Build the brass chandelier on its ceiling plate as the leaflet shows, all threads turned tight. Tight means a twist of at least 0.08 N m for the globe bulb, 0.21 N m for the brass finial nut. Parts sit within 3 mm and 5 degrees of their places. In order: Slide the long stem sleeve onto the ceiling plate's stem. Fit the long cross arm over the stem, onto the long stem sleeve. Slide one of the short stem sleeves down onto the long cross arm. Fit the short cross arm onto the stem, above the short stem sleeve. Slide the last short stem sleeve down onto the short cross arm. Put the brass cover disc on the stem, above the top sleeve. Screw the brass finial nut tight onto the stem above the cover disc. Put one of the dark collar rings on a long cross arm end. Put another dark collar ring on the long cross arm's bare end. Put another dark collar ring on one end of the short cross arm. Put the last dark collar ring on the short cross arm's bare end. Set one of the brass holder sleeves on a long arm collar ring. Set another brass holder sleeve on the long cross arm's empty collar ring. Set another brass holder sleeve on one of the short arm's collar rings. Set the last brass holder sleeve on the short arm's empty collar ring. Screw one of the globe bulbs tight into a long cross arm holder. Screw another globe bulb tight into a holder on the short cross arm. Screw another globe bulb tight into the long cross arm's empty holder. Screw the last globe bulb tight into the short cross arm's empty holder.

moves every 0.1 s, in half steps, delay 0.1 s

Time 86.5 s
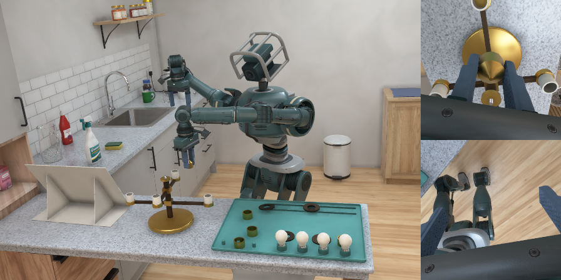C519 R452625753500600499430501571110e447596824 L463664657501600500446500416029e537616659

B511478500
B514472500
B517468500
B518467499
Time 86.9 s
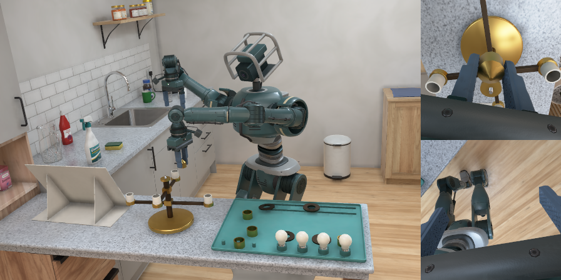C519 R441625757500600499430501571110e435596828 L453664661501600500446500416029e525616663

B517467499
B516469500
B514473500
B512478500
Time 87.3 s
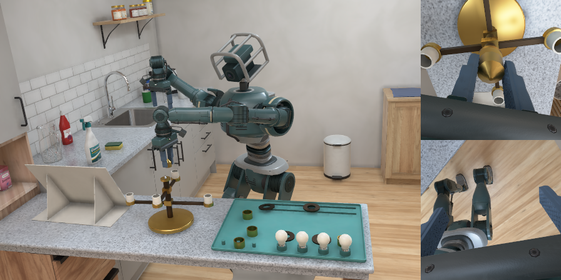C519 R426625762500600499430501571110e421596833 L438664666501600500446500416029e511616668

B508485500
B504492500
hold
hold
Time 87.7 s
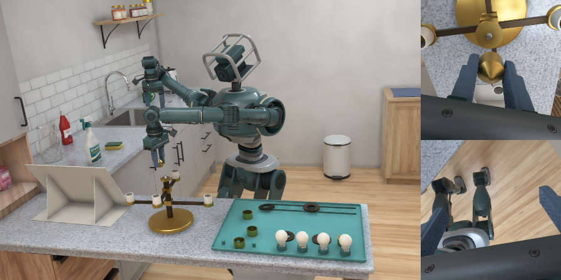C519 R420625764501600499430501571110e417596834 L431664668501600500446500416029e506616670

hold
hold
hold
hold
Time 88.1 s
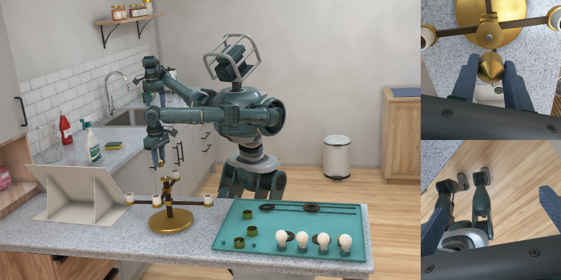C519 R421625763500600499430501571110e417596834 L432664668501600500446500416029e506616669

L503514500
L503528500
L503532497
L503526497
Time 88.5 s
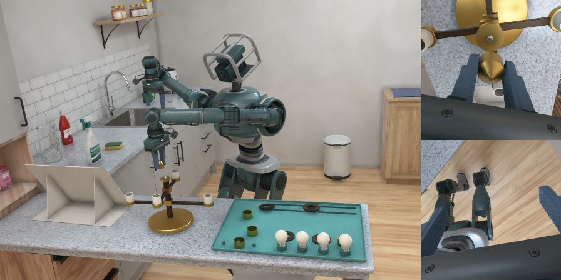C519 R421625763500600499430501571110e417596834 L432667668501600500446500416029e507618668

L502514499
L500506500
L501502502
hold
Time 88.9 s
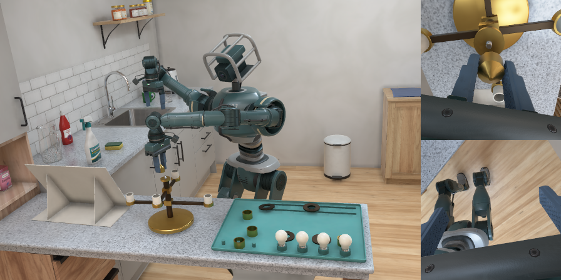C519 R421625763500600499430501571110e417596834 L433670668501600500446500416029e507619667

hold
hold
L513506497
L523514494
